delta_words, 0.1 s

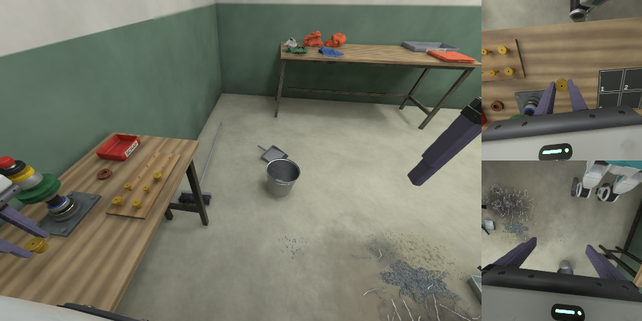R 361 224 179, 0 100 0, -98 0 21, 128. L -472 413 158, 0 100 0, -9 0 -100, 31. Base. Camera 549, 0 70 72, 100 0 0

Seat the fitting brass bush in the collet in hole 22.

R near 1 tipaway 0 L up 1 tipaway 0 close 31 B453499520
